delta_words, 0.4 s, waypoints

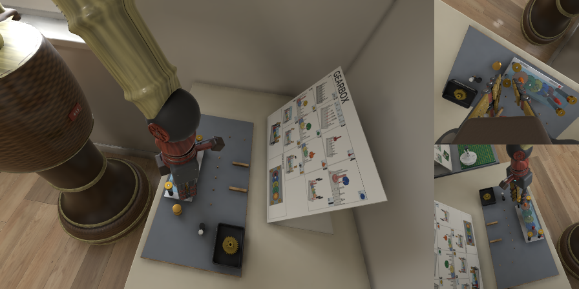R -53 510 215, -1 100 0, -40 -1 92, 28. Base. Camera 606, 5 82 57, 100 -6 0

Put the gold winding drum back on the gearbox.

R up 21 tipaway 0 close 1 B500500500
